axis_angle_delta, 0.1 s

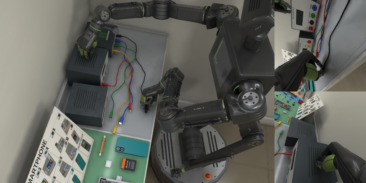R 655 -206 165, 4 4 -100, 68 73 6, 0, tips 15 37 125, 16 56 126, 7 44 74, -10 40 66, -21 39 60. L 366 -2 15, 14 58 -80, -98 21 -1, 0, tips 15 -37 124, 16 -59 125, 7 -44 73, -10 -40 65, -21 -39 59. Base. Camera 562 750 1345, -10 -53 -84, -100 5 8

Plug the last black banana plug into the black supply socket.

right position: -0.1 0.0 -2.0; rotation: -0.19 0.95 0.24 0.5; thumb: 0.0 0.3 0.0; index: 0.0 0.0 0.0; middle: 0.0 0.0 0.0; ring: 0.0 0.0 0.0; little: 0.1 0.0 -0.1
left position: 0.1 0.0 -0.1; rotation: 0.08 1.00 -0.04 0.1; gripper: 0.0; thumb: 0.2 -1.6 -0.7; index: 0.3 1.5 -0.5; middle: 0.0 0.0 -0.3; ring: 0.0 0.0 -0.2; little: 0.1 0.0 -0.3
base: 0.0 0.0 0.0
